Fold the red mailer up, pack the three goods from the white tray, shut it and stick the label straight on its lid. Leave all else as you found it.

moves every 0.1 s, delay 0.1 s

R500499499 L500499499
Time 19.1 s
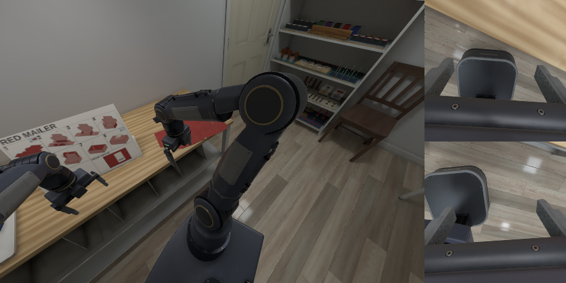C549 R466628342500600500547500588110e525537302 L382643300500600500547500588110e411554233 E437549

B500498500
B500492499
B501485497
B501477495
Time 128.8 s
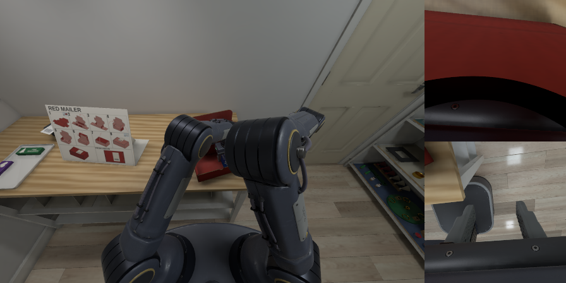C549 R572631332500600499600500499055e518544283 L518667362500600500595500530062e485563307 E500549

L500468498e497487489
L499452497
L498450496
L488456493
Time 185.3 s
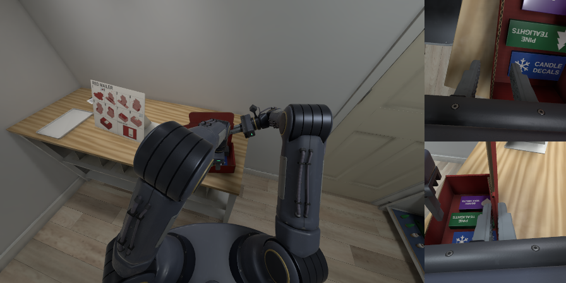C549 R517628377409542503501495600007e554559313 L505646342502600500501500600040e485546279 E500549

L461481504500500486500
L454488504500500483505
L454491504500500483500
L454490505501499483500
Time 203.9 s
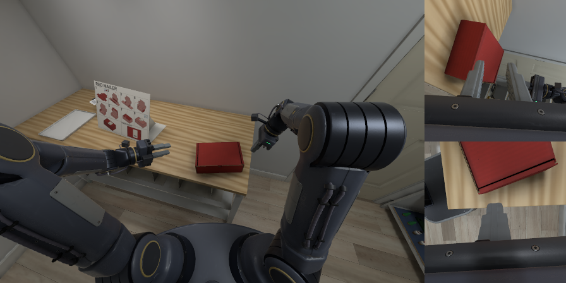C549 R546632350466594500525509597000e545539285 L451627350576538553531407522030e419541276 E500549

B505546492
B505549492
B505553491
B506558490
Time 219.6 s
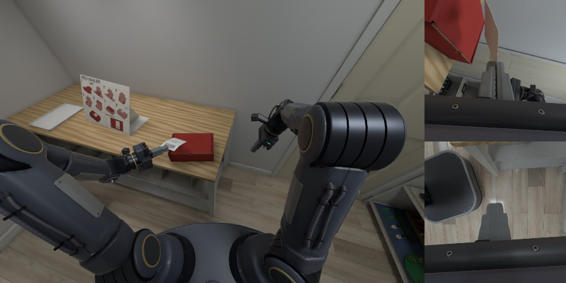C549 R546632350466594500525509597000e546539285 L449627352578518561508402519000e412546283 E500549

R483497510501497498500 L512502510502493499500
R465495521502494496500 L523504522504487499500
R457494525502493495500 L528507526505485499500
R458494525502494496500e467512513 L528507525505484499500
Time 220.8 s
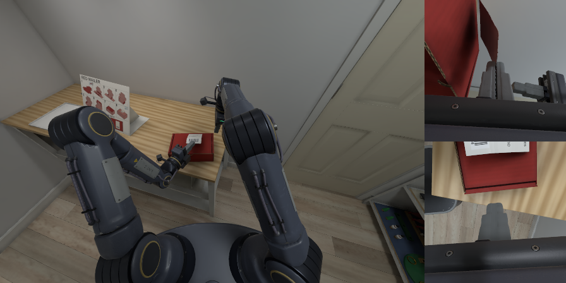C549 R502626377482598499501501600000e516555300 L476638368549506587500400507000e425559310 E500549

hold
R502499499
hold
hold
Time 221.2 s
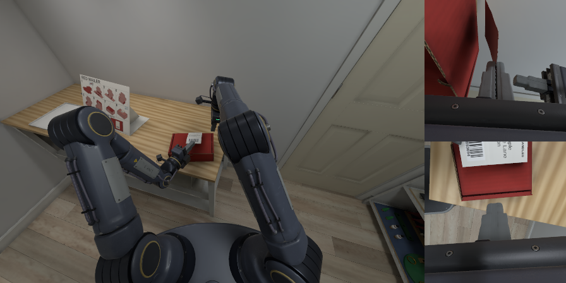C549 R500626378482598500500500600000e516556301 L476638368549507587500400507000e425559310 E500549

hold
R502498500
hold
hold
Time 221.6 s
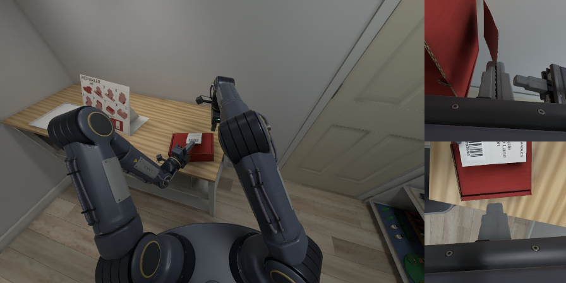C549 R501626378482598500500500600000e516556301 L476638368549507587500400507000e425559310 E500549

hold
R481510506500500502500 L501507498
R462520514500500504500 L502514497501499500500
R454526518500500504500 L501517497
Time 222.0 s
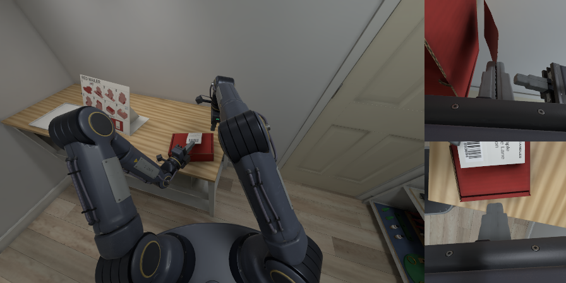C549 R498627380481598500500500600000e515558303 L476639368549506587500400507000e425560312 E500549

R457525517500500504500 L501515497
R464533513501499504500 L502509497500500500500
R477537509501500503500
R489529504
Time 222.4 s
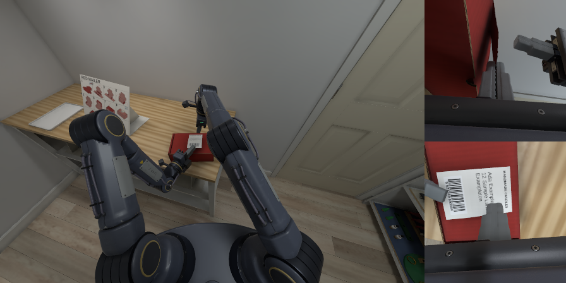C549 R480640387476597500499500600000e509571311 L476645367548506587500400507000e426567317 E500549

R498515500500500501500
R501509499
R501507499
R501505499
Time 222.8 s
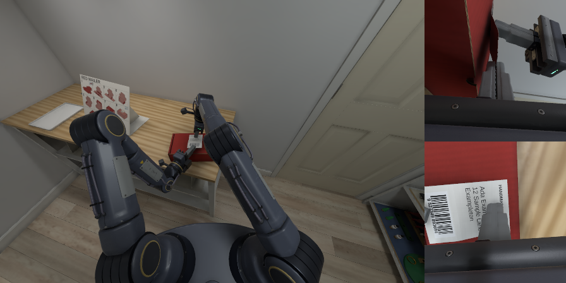C549 R476649388474597499499500600000e507576313 L476645367548506587500400507000e426567317 E500549

L500499499500500500510
L500498499500500500509
L500496499
hold
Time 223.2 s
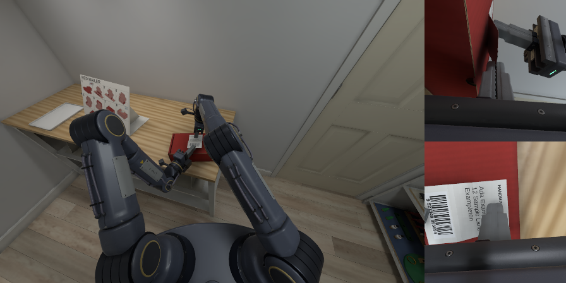C549 R476649389474597500500500600000e507576313 L476645368548506587500400507000e426567317 E500549

L500497497
L499498495
L497499491
L497499489
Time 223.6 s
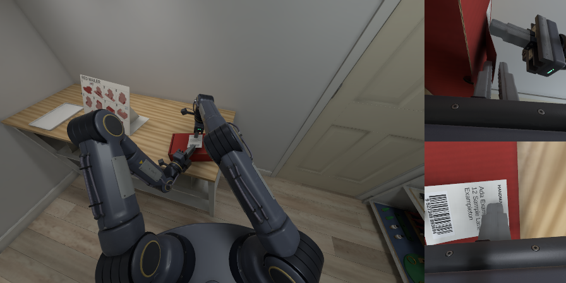C549 R476649389474597500500500600000e507576313 L476644367548506587500400507008e425566316 E500549

L497499489
L497499489
R501503498500500500521 L494499490500500500506
R501494493 L478493493499500500500
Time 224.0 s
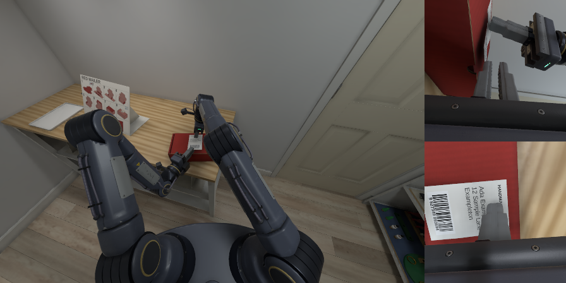C549 R476649389474597500500500600000e507576314 L474644362548506587500400507008e424566316 E500549

R501486486500500500525 L461487496498500500513
R501485476 L453483498498500500500
R501493469500500500506e498475478 L452483501497500500513
R501503471 L453485504496500500500
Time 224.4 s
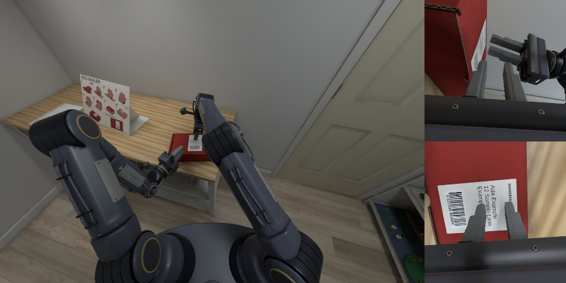C549 R477645383474597500500500600025e506570308 L460640360548508587500400509021e417558305 E500549

R502508477 L453485507496500500513
R501509487 L454486509496500500500
R501507495 L454486510496500500513
R501507498 L454486510496500500500
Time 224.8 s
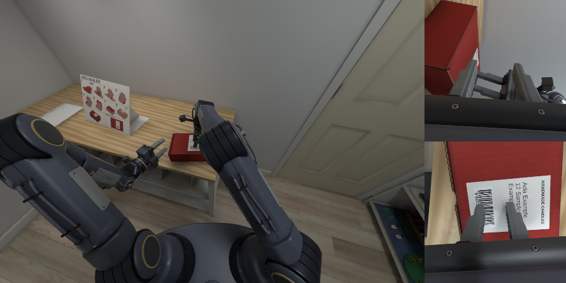C549 R477648374474597500500500600028e505564301 L439633364548513587500401515047e412550291 E500549

R501506499 L458487508496500500500
R501505499 L473491505
L491496502499499501500
hold
